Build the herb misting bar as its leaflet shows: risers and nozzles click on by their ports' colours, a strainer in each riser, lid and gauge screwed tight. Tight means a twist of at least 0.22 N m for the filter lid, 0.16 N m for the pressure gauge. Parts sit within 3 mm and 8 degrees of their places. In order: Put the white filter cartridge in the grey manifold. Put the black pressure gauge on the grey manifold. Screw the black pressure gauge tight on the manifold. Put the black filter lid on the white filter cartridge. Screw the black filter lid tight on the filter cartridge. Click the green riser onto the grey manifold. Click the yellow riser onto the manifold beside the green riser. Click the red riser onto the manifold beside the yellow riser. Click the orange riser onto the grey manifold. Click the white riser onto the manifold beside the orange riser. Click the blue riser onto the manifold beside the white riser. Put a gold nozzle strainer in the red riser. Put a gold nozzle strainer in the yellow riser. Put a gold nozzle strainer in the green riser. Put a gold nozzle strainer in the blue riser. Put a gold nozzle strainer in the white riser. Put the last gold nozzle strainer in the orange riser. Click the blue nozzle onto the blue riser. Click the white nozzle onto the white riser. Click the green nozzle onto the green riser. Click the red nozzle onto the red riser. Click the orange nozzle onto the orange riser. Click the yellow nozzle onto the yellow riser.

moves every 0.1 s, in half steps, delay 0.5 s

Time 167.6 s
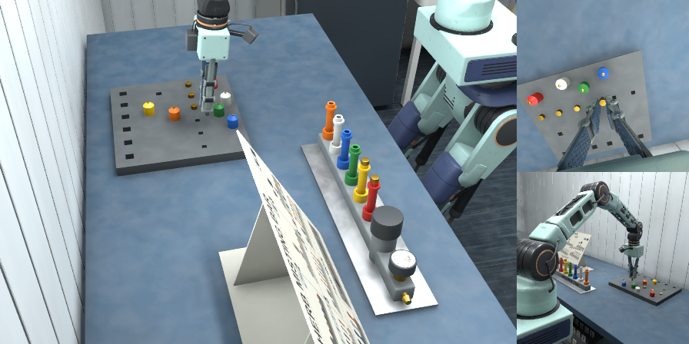C538 R476684545490599497521499402014e560579574

R596468425
R596468425
R598468426e559480479
R596468425
R596468427
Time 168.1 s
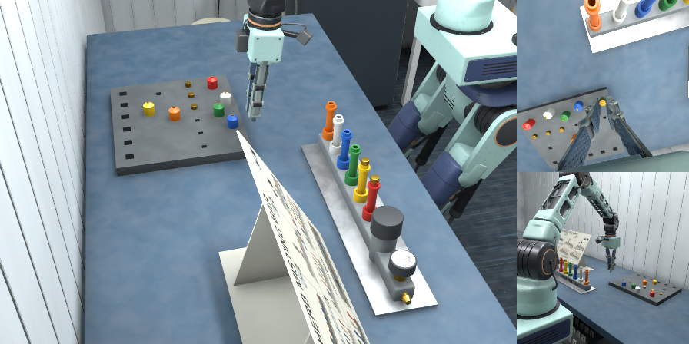C538 R506675523490599498520500402014e578567568

R594468427
R586474433500502498500
R572484443
R543504466
R519520485
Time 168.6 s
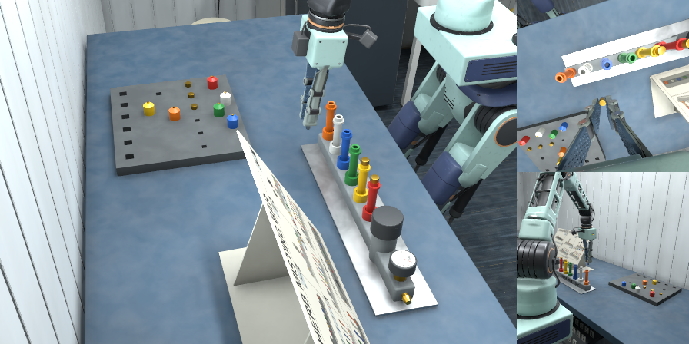C538 R532666503490599498520500402014e594561563

R505518497
R500508500
hold
hold
R498504500
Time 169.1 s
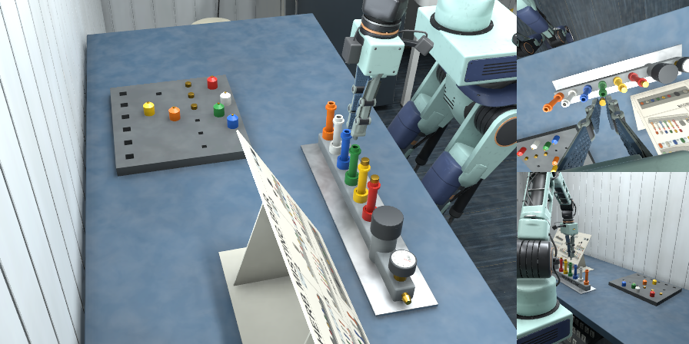C538 R546665492491600499519501402014e600561559

R500510500
R500514500
R500516500
R500518500
R500518500
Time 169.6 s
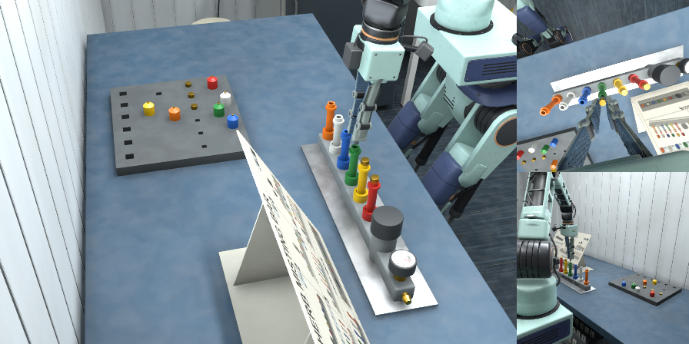C538 R546666492491600499519500402014e600561559

R500512500
hold
hold
R500500500500500500510
hold
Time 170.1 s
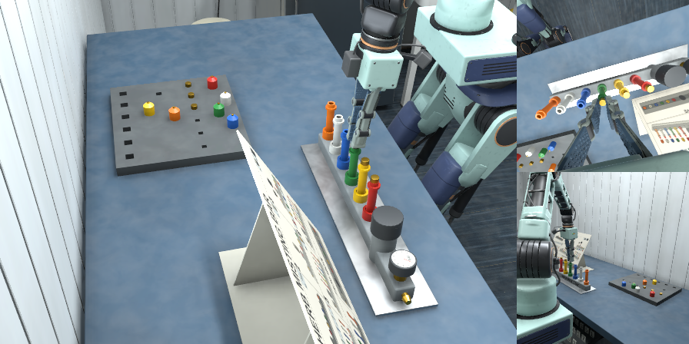C538 R546671492491600499519501402014e599563558

hold
hold
hold
hold
R497480504
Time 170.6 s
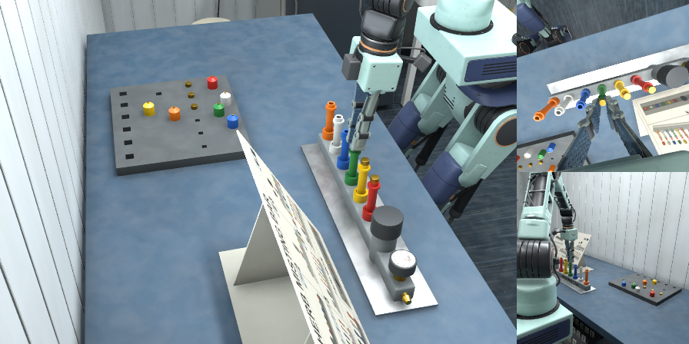C538 R546671492491600499519500402024e599563557

R488464510
R465468532
R441486554500498498504
R423506569
R414520577501500496500
R411526578
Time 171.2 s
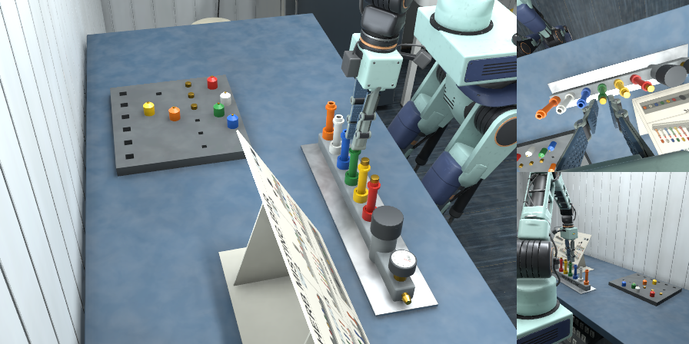C538 R544666494491600498519500402024e599562559

R409528578500500498500
R413528579500500498500
R413526579501500496500
R413526579
R411528578502500498500
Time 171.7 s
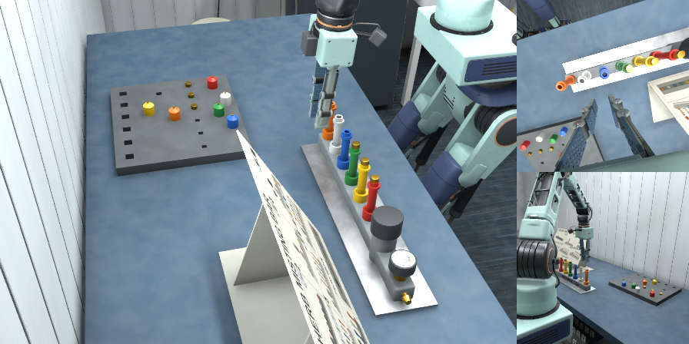C538 R524669511493600499520500402028e589562565

R414526577502498498500
R414526577500498498500
R411526580500500498500
R411528580500500498500
R414528577500500498500
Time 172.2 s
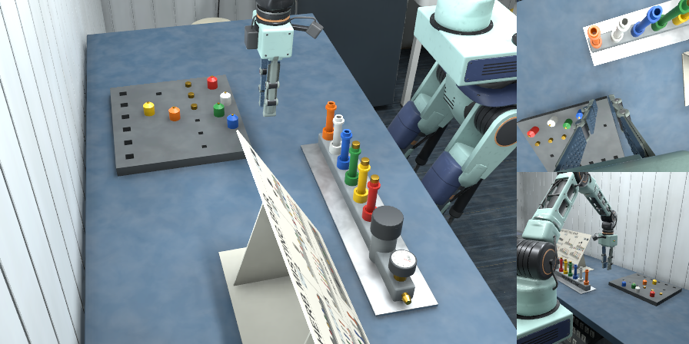C538 R500676533497600499520500402028e573568570

R416526575
R424528567502500498500
R439530553
R463532532
R486528511500500502500
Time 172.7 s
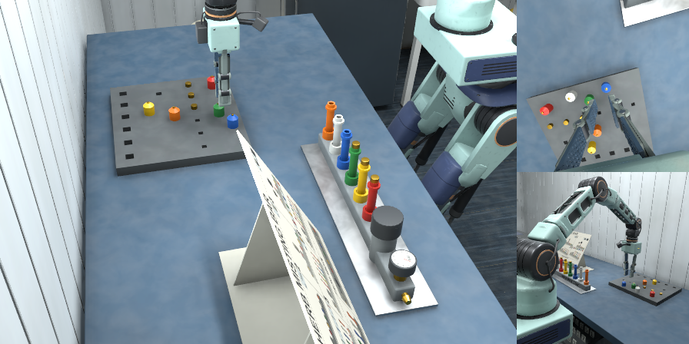C538 R474684556500600499520499402028e555582578

R498516502
hold
hold
hold
R500512498
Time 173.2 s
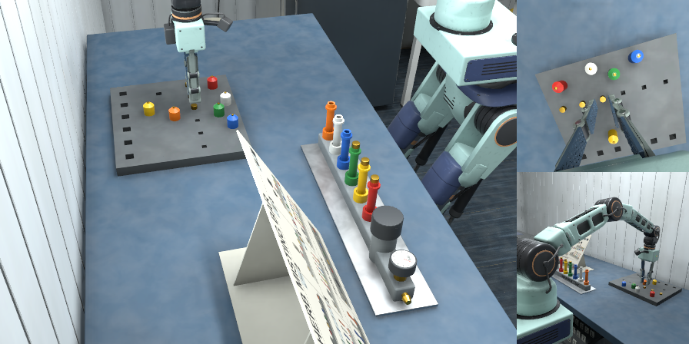C538 R463692566501600500520499402028e544597584

R500522498
R500524500
R498518500
R500510500
hold
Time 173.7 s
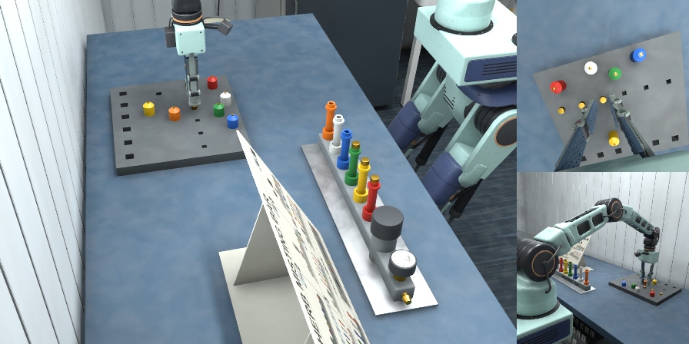C538 R462693566501600500520500402028e544597584

hold
R500500500500500500483
hold
hold
hold
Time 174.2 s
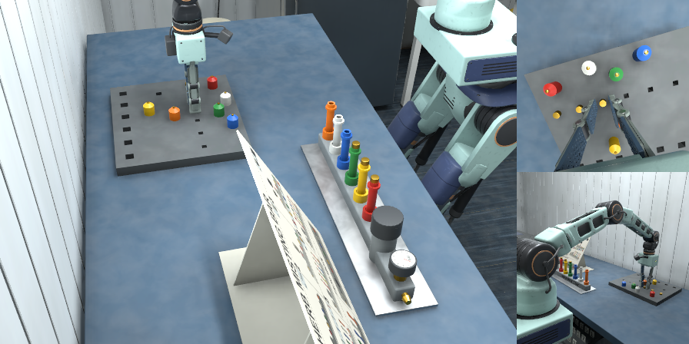C538 R462697566501600500520500402028e544598583

R500500500500500500495
hold
R500498500500500500495
hold
hold
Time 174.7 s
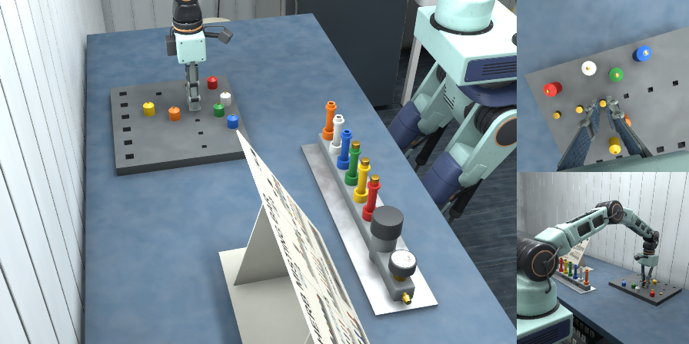C538 R462697566501600500520500402014e544598583

hold
R500480500
R505456497
R526438481e527454485
R550438461
R574448443
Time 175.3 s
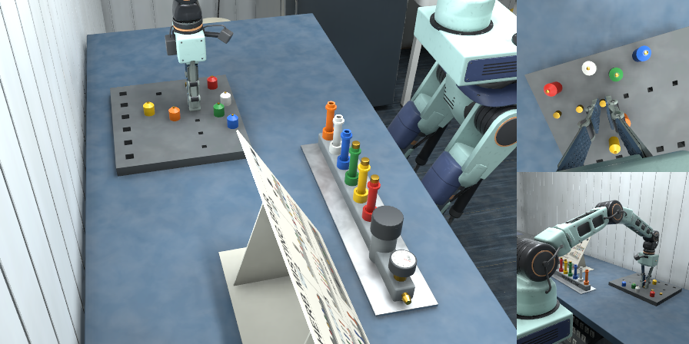C538 R462697566501600500520500402014e544598584

R591464432
R598470426
R599470424
R598470426
R598472426
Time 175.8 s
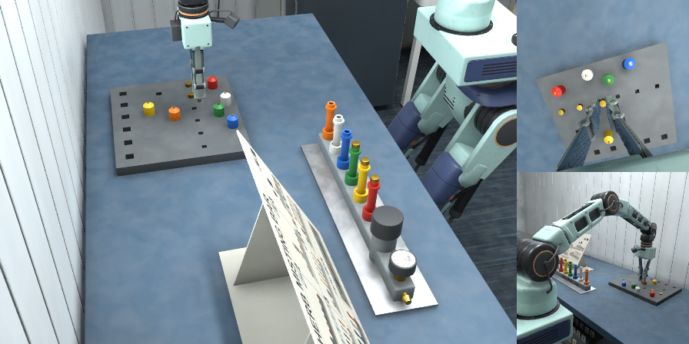C538 R472683559500600500521500402014e553584579

R598472426500502498500
R598470426
R599470424
R596470425
R599470424
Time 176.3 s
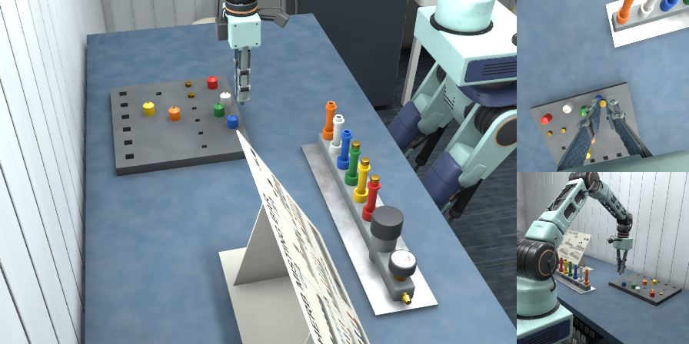C538 R500675538500600500521500402014e572568572

R598472427
R589476432
R572484443
R546504464
R519522485
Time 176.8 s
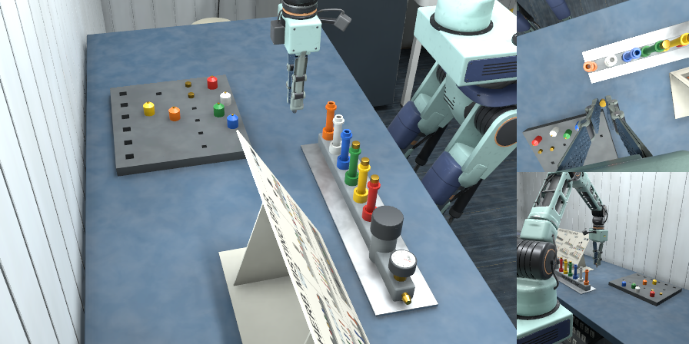C538 R524667520500600501520501402014e589560569

R505520497
hold
R500500500498500500500
hold
hold
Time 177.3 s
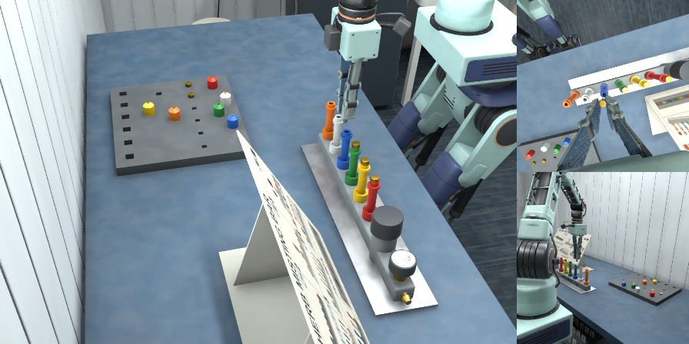C538 R543664505500600501520501402014e596559565

R500504500
R500510500
R500514500
R500516500
R500518500
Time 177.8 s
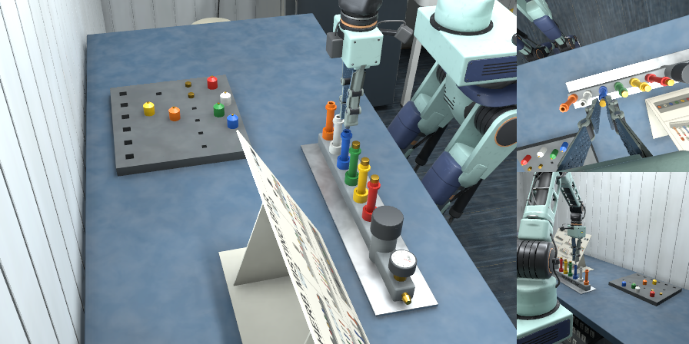C538 R543666505501600500520500402014e595559566

R500518500
R500512500
hold
hold
R500500500500500500510
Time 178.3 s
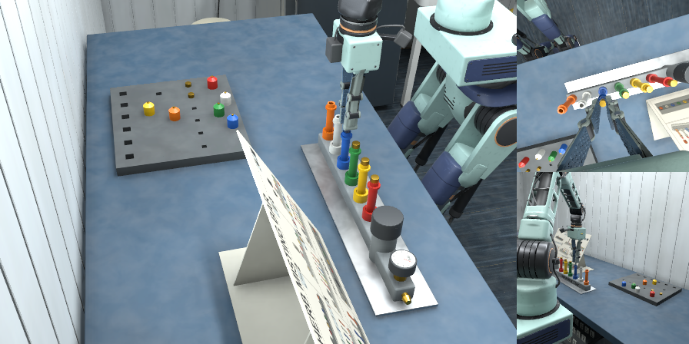C538 R543670505501600500520500402014e595560564

hold
hold
hold
hold
hold
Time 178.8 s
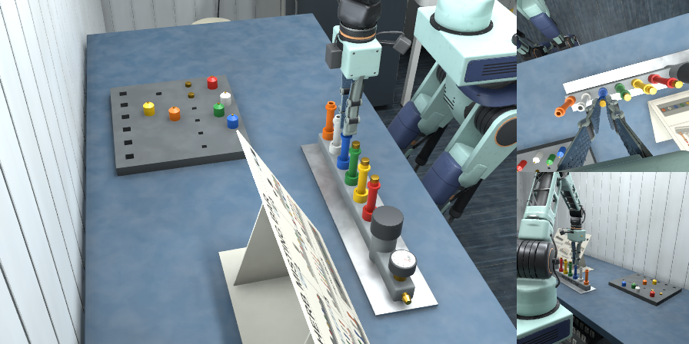C538 R543671505501600500520500402014e594560564

R495480503
R488464510
R465468532
R441486554500500500504
R421506568e473502515
R416520575
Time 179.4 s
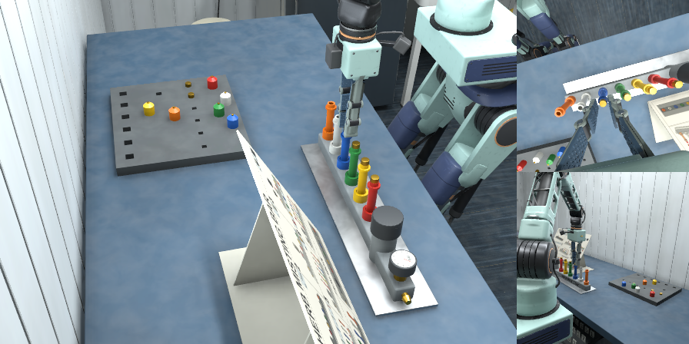C538 R543670505501600501520500402024e594560565

R411526578
R411526580
R411528578
R412526576
R411526578
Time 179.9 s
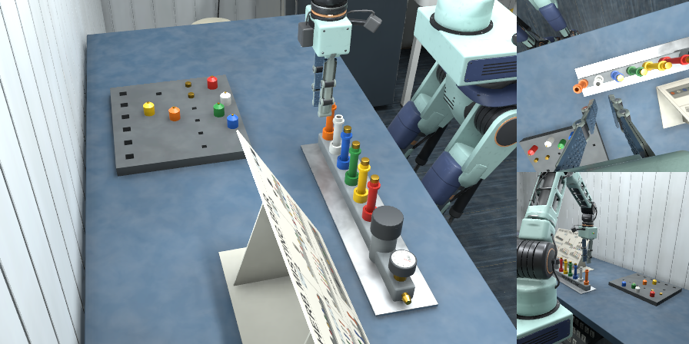C538 R524668522501600500520500402028e589560569

R413526581
R413526579
R414526577
R414526577
R413526579
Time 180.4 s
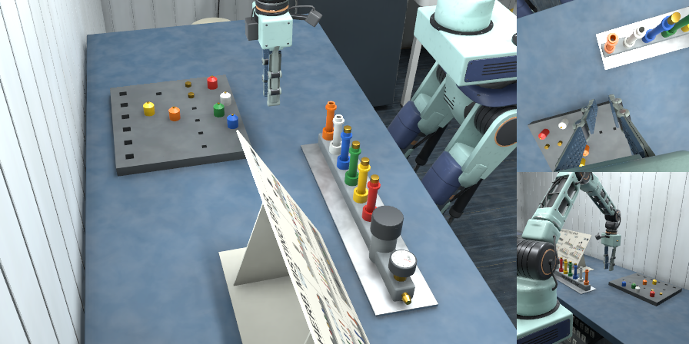C538 R500676543502600500520499402028e574566574

R412526576500498502500
R414528575
R424528567
R438528555
R463530532502500502500
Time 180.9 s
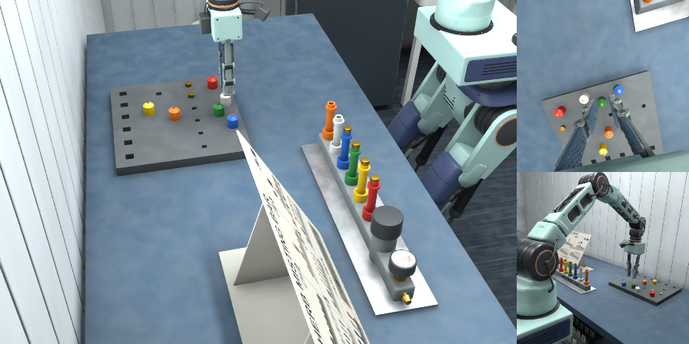C538 R476683565502600499520499402028e557578581

R486530511
R498518502
R500504500
hold
hold
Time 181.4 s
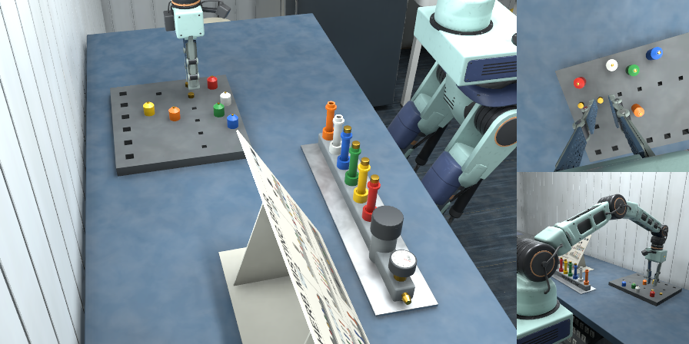C538 R460690579502600499521499402028e543595590

R500510500
R500522500
R500524500
R498518500
R500510500
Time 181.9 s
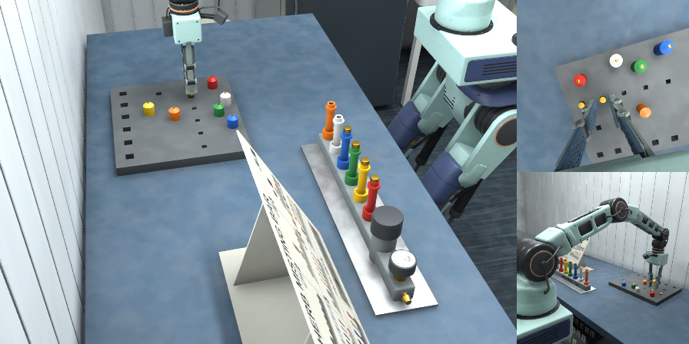C538 R460692579501600500521499402028e543596589

hold
hold
R500498500500500500482
R500500500
hold
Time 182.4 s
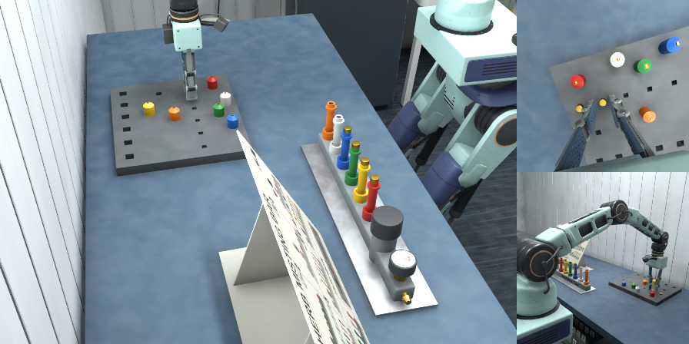C538 R460697579501600500520499402028e542598589

hold
hold
hold
R500500500500500500496
R500500500500500500504
hold
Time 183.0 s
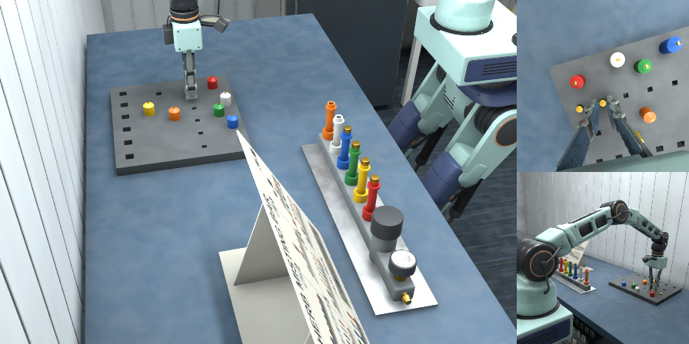C538 R460697579501600500520499402014e542598589

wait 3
R500478500
R505456497
R529446477
R558450456
R581456439
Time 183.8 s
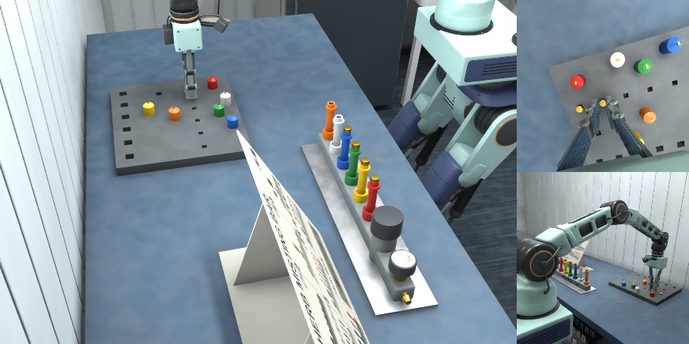C538 R460697579501600500520499402014e542598589

R593464431
R598468426e571432461
R596468427
R596468425500502498500
R596468427
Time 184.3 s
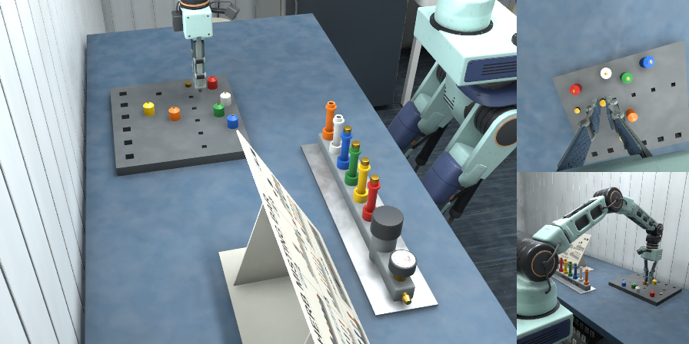C538 R473684568500600500521500402014e552583585

R598468426
R598468426
R596468425
R596468427
R598468426
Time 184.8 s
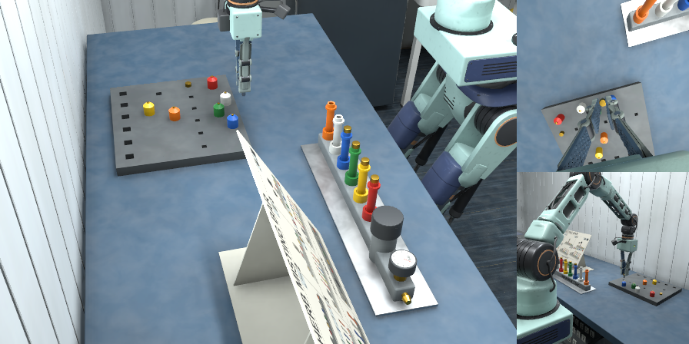C538 R500675548500600500520500402014e572566577

R596468427
R584474435
R572482445
R545504466
R519520485
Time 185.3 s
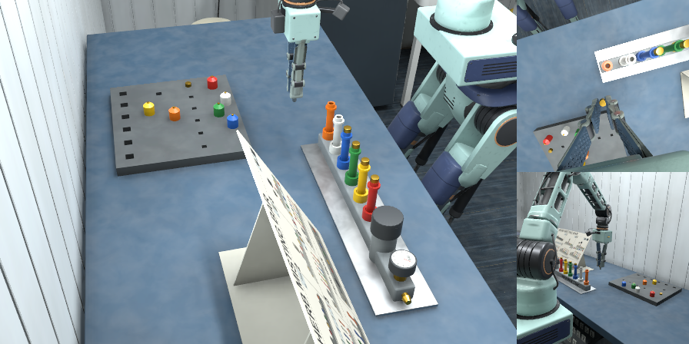C538 R527666528500600501520501402014e589556575

R503518494
hold
R500500500
hold
R500502500
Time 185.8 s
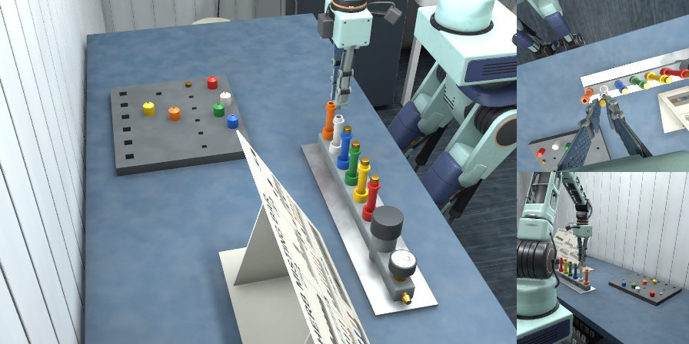C538 R540665518500600501520501402014e596555573

R500506500
R500510500
R500514500
R500516500
R500518500
R500518500
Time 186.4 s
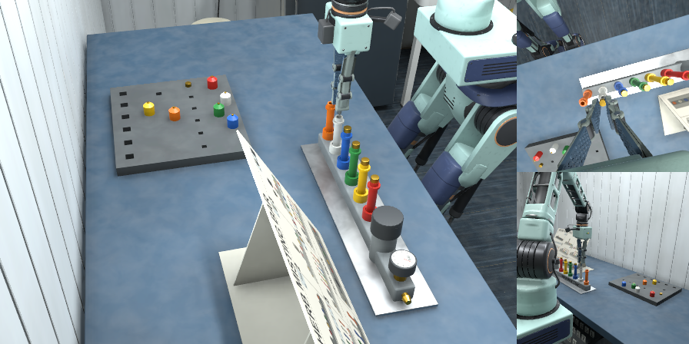C538 R540666518500600501520501402014e596555572

R500510500
hold
R500500500
hold
R500500500500502500510
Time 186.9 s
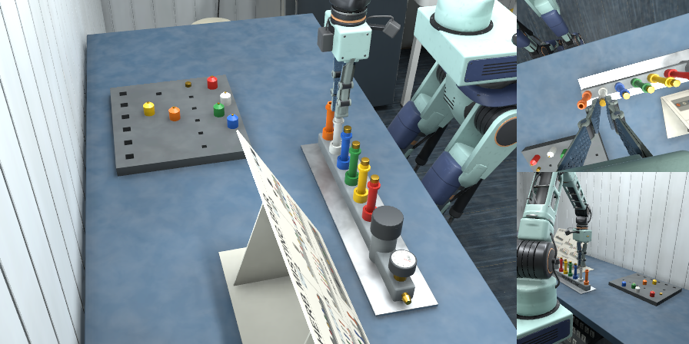C538 R540670518501600501520501402014e595556571

hold
hold
hold
hold
hold
R495480503
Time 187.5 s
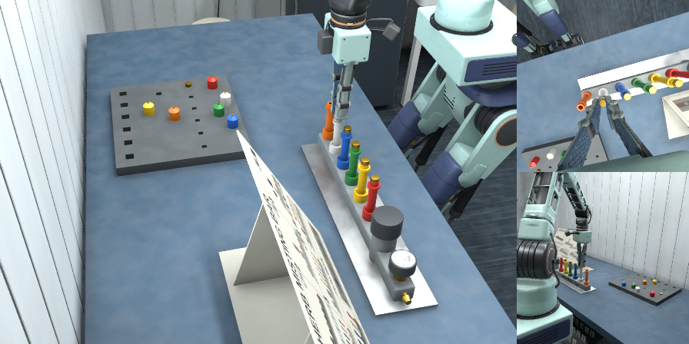C538 R540671518500600501519501402020e595556571

R488464510
R467468532
R443486554500498502504
R423506569
R416520575500500502500
R413528579499500504500
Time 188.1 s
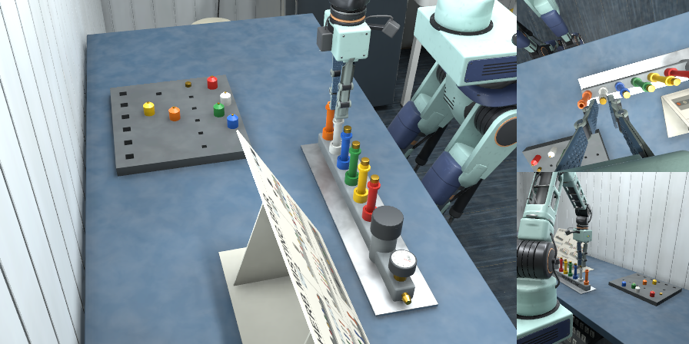C538 R539667519500600501519501402024e595555572

R413528579
R413526579499500504500
R411526578499500504500
R413526579499500504500e451526511
R415528579499500506500
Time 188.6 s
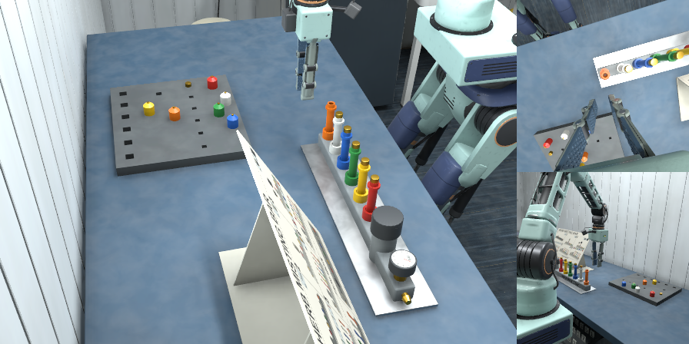C538 R519669537499600500520500402028e587556577

R413528579
R413526579501500504500
R413526579501500504500
R413526579499500506500
R414526577
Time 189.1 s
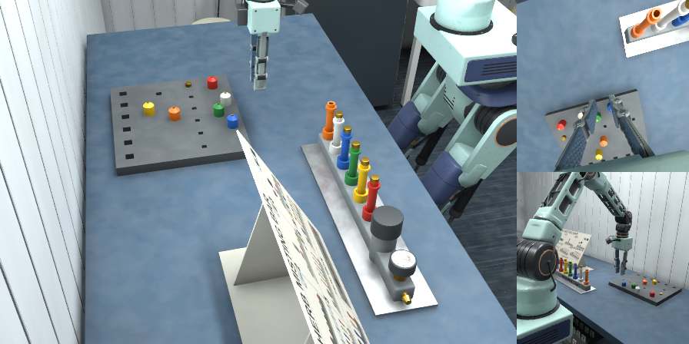C538 R495676558496600498520499402028e573563581

R416526575499500504500
R426528567501500504500
R438528555499500504500
R464528530499498504500
R484528511
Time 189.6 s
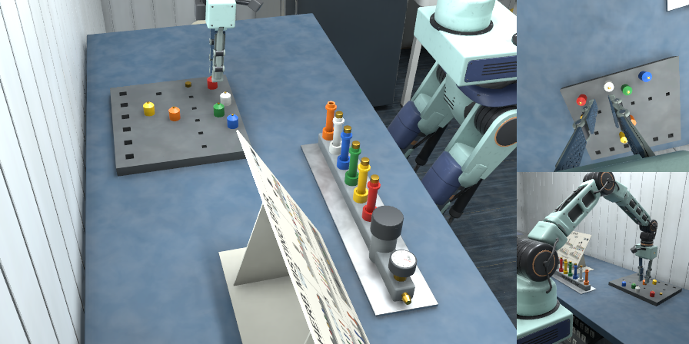C538 R469684582493600497520499402028e556576589

R496516499
hold
R500500500
hold
hold
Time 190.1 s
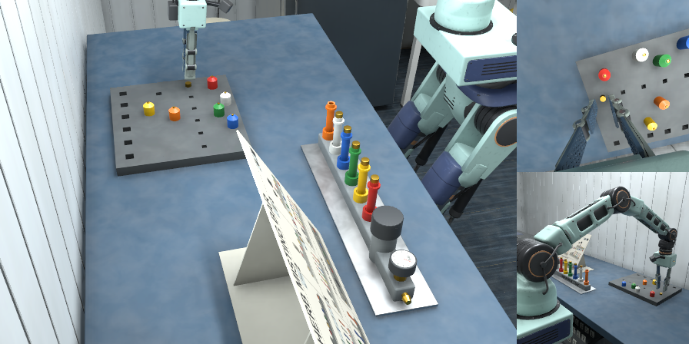C538 R458692592491600497521499402028e546588596

hold
R498510500
R496522499
R496524499
R498518500
hold
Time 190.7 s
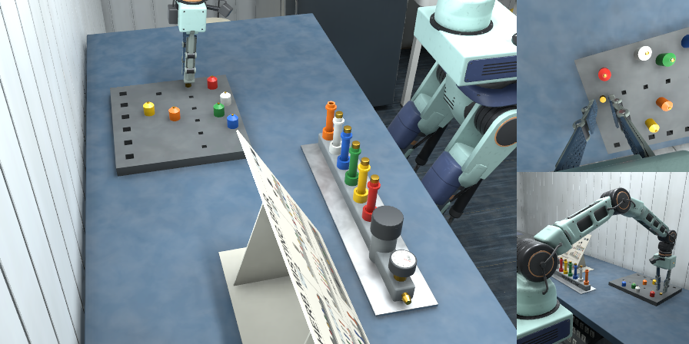C538 R458692592491600497521499402028e546588595

R500502500
R500500500500500500483
hold
hold
hold
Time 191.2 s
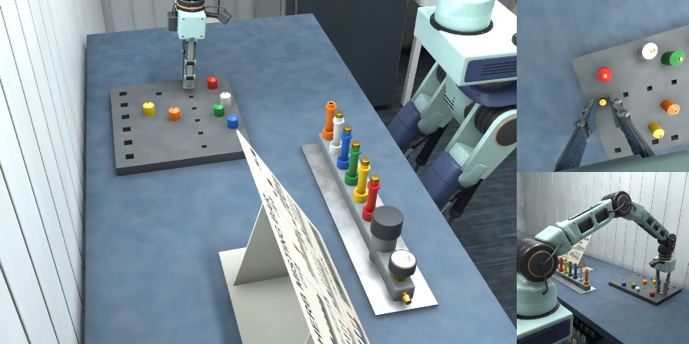C538 R457697592491600497521499402028e544591595

R500500500500500500495
hold
hold
R500478500
R505456497
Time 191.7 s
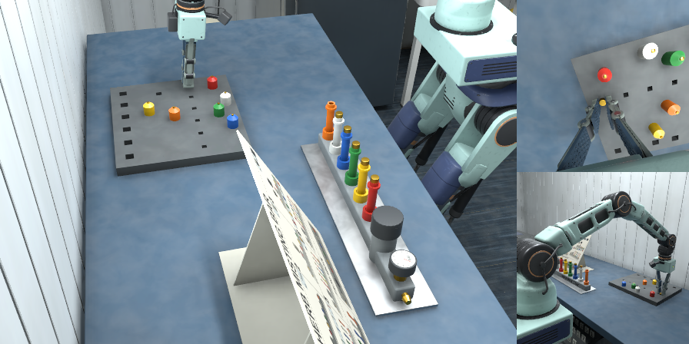C538 R457697592491600497521499402014e544591595

R531446478
R559450457
R581456439
R591464430500502498500
R598468426500502498500
